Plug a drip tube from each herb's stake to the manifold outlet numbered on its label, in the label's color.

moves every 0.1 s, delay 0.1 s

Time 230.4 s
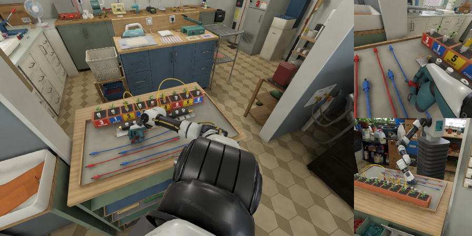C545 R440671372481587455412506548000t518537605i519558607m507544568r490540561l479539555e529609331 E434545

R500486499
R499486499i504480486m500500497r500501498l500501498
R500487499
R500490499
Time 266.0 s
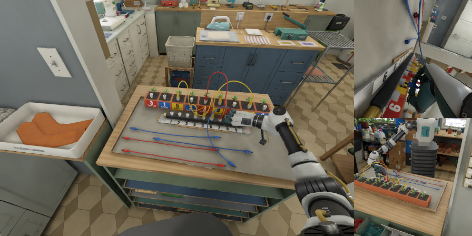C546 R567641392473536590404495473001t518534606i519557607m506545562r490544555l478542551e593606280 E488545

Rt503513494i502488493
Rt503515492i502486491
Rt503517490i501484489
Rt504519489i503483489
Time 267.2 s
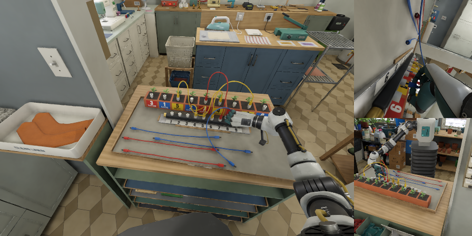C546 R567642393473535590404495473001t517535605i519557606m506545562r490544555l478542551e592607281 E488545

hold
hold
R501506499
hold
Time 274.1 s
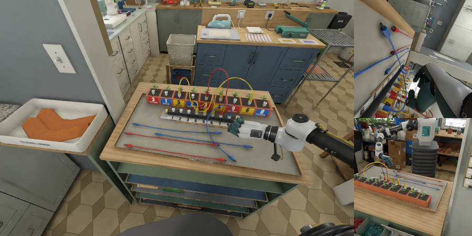C546 R564630365473536589404495473011t517528607i518565608m507543574r490540566l479539559e618575262 E488545

hold
hold
hold
hold
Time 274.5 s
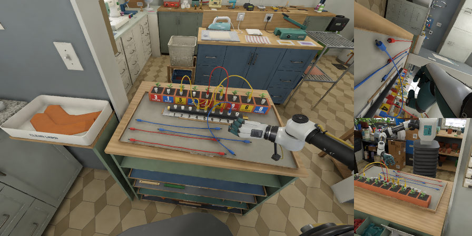C546 R566630367474536590404495474011t517528607i518565608m507543574r490540566l479539559e618578262 E488545

hold
R497495494
hold
hold
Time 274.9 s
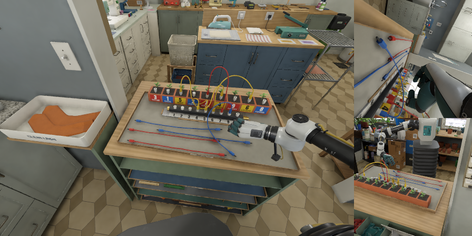C546 R565630366473536590404495474011t517528607i518565608m507543574r490540566l479539559e618576261 E488545

hold
hold
R498500497490500498500
R496502493479500496500
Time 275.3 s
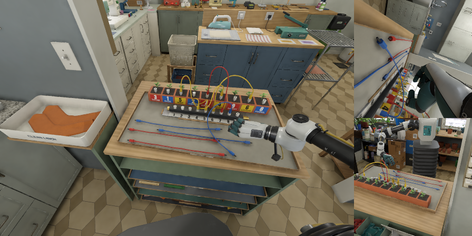C546 R565630366474538589404494474011t517528607i518565608m507543574r490540566l479539559e618576261 E488545

R495502492476500496500
R496501494476500496500
R498502495476504495500
R498503495477510493500
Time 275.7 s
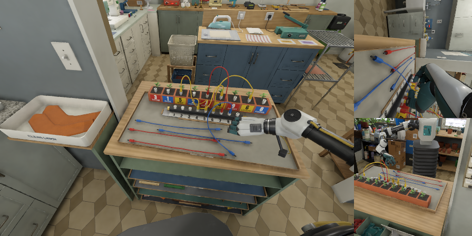C546 R564632363476564572404492475011t517528607i518565608m507543574r490540566l479539559e618576263 E488545

R497503494479515492500
R497503494481519491500
R497502495482520490500
R497502495482521489500
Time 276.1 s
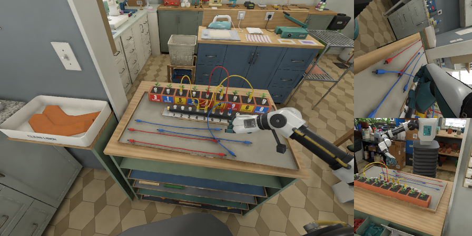C546 R564635359500588548400500500011t517528607i518565608m507543574r490540566l479539559e614585263 E488545

R498502496484522490500
R498502496486523491500
R498502495489524491500
R498503494493526492500
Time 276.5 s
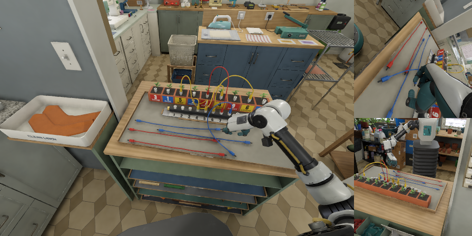C546 R565637356524594522406517531011t517528607i518565608m507543574r490540566l479539559e601605267 E488545

R498503494496527492500
R498502494497528492500
R498503495496528493500
R498503495496527493500
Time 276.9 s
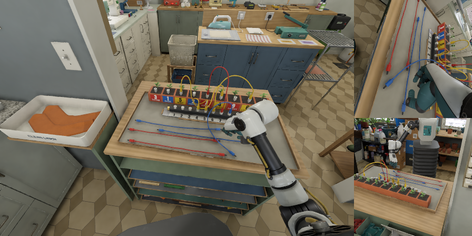C546 R565638353540592502429529564011t517528607i518565608m507543574r490540566l479539559e584619270 E488545

R498503495496527492500
R499503494496527492500
R499503494499527493500
R499503494504527493500
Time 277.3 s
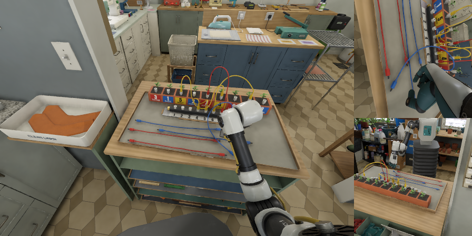C546 R565640350544587480464538585011t517528607i518565608m507543574r490540566l479539559e563627274 E488545

R499504494507526494500
R499504494508526494500
R499503493508526494500
R498504494508526494500
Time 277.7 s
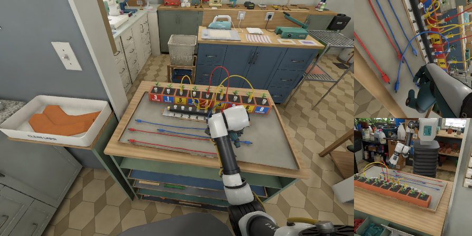C546 R564642347541586471504530595011t517528607i518565608m507543574r490540566l479539559e550630272 E488545

R498504494508526494500
R499505494508527494500
R499506495508527495500
R499507496508526495500
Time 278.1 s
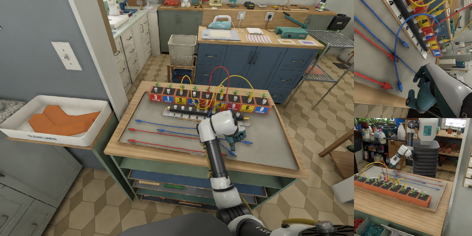C546 R564644345536587466539519590011t517528607i518565608m507543574r490540566l479539559e541632269 E488545

R499509497507523495500
R498513498505517496500
R499512498503510498500
R499506498
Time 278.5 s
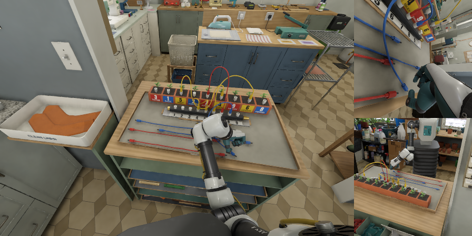C546 R563650344530588464569506572011t517528607i518565608m507543574r490540566l479539559e537632269 E488545

hold
hold
R501505497500500499500
R503512494499501498500
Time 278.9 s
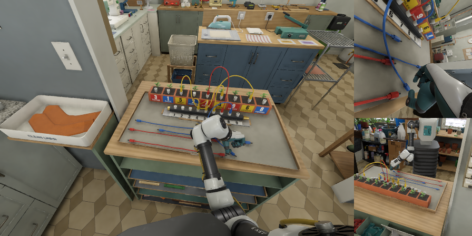C546 R563651344529589464570505571011t517528607i518565608m507543574r490540566l479539559e536632269 E488545

R503513494
R501511497499500499500
R500508499
R499505499
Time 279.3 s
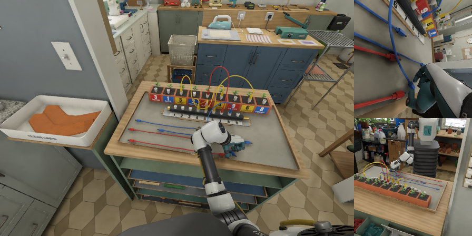C546 R565657342531587462571505570011t517528607i518565608m507543574r490540566l479539559e537633266 E488545

R499502499
hold
hold
Rt500504500i500495500
hold
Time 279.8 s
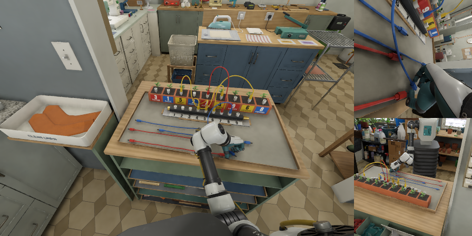C546 R565658342531587462571505570011t517528607i517565608m507543574r490540566l479539559e537633266 E488545

Rt500504500i501495500
Rt500503500i501495500
Ri501495500
R499500499t500498500i500495500
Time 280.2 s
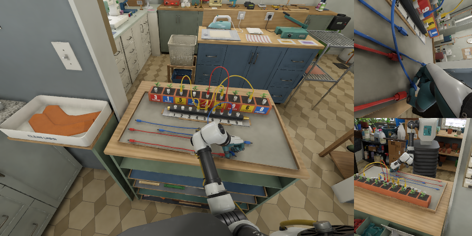C546 R565658342531587462571505570004t517533607i518560608m507543574r490540566l479539559e537633266 E488545

Rt500501498i500496498
R499500499500500500500t501511493i502489493m500500497r500500498l500501498
Rt503520488i504483488r500500497l501500497
Rm500500497l501500497
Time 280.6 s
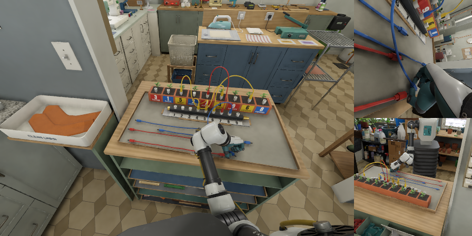C546 R565658342531587462571505570002t518534605i519558607m507543573r490540565l479539558e537633266 E488545

R499497499t502517491i503484491m500500497r500500497l501501497
R499494499i503483490m500500497r500500497l501500498
R499490499t501513494i503486493m500500497l500500498
R499488500t500508496i501490495m500500497r500500497l500500498
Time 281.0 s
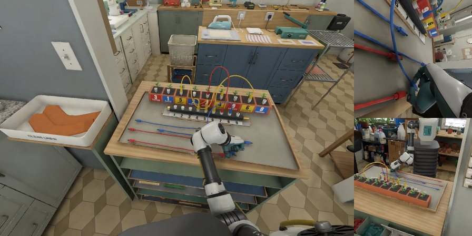C546 R565657342531587462571505570000t519535605i519557607m507543569r490540561l479540555e537633266 E488545

R499487500t500508496i502491495m500500497l500500498
R499486499m500500497r500501497l500501498
R500487499m500500497l500501498
R500488499
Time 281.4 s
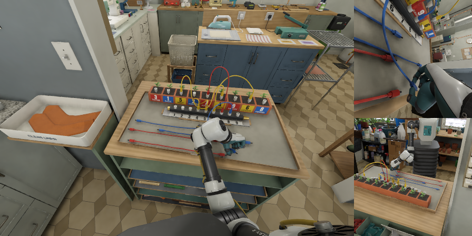C546 R564652342531587463571505570001t518535606i520557608m507544565r491541558l479540553e537632267 E488545

R499490499m500501498r499501498l500501499
hold
hold
Rr500502499
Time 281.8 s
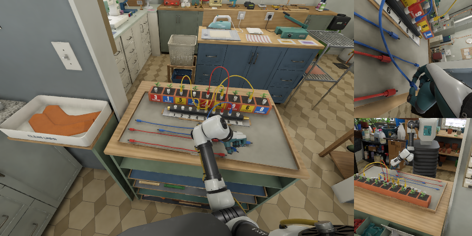C546 R564649342531587462571505570001t518535606i520557608m507545563r490542556l478541551e537632268 E488545

hold
R503492502502501501500
R509481507506502502500
R517475513511504505500
R526478520517506508500
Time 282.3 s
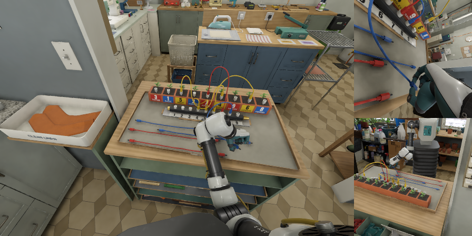C546 R566646343529589466572503569001t518535606i520557608m507545563r490543556l478541551e539632270 E488545

R532481523521508509500
R532484523523509510500
R530486522523509510500
R528487521523509510500
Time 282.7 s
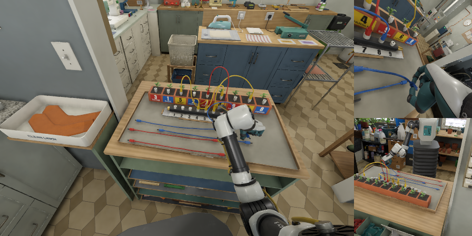C546 R580638355512599495581494559001t518535605i520557608m507545563r490543556l478541551e558629272 E488545

R527488520524509510500t502508496i500490494
R526489520524509510500
R526489520524508510500t502511495i501488493
R525489519523508511500t502513494i503487492
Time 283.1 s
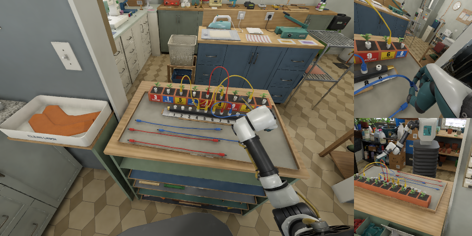C546 R592634366498596529589489544001t519535606i518557607m507545563r490543556l478541551e579622268 E488545

R525490519523509511500t501516492i503485490
R527491521524509510500t502518490i504483488
R527491522524509510500t501515492i503485490
R528491523523509510500t502517491i504483488
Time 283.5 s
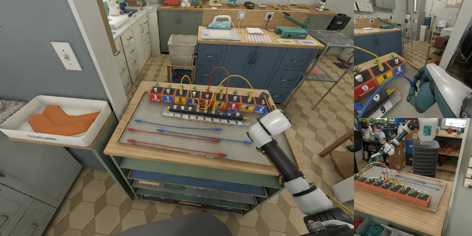C546 R603630377490579560595491529001t519535606i519557607m507545563r490543556l478541551e594613263 E488545

R528492527523509510500t502519489i504481486
R526493533523509510500t502520488
R523495538521508509500
R518498543517507507500
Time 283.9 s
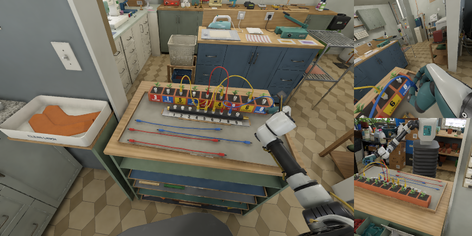C546 R615626391489553584599499514001t519535605i519557607m507545563r490543556l478541551e594612266 E488545

R512500543511505505500
R507501540
R504501533
R502501525
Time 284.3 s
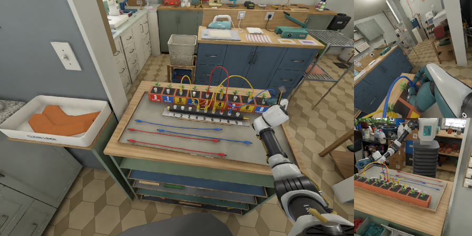C546 R621626409490540591600504509001t519535605i519557607m507545563r490543556l478541551e582613283 E488545

R501501519
R500501513t501518490
R500500508t500514493i503485490m500501499l500501499
Rt500509496i502489493m500501498r499501499
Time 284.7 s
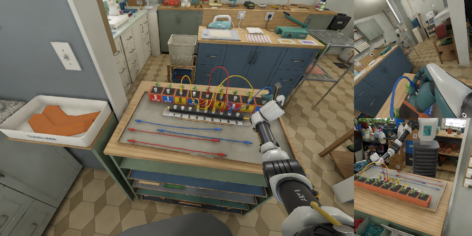C546 R622628417490540591600503509001t519535606i519557607m507545563r490543556l478541551e575608295 E488545

Rt500508497i502490494m500501499
hold
R498498498501500500500m500500501r500499500
hold
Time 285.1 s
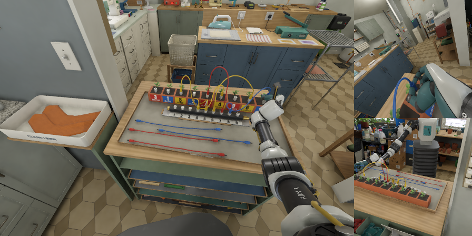C546 R622628417491540591600503509002t518534606i519557608m507546562r489544555l478542550e574607296 E488545

hold
hold
hold
hold
